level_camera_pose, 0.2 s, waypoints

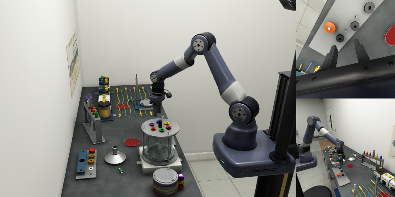R 57 738 1506, 0 100 0, -46 0 -89, 40. Base. Camera 1713, 0 39 92, 100 0 0
R514684627500600500454500411040 B500500500

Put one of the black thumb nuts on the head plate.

R514694633499600500444500417040
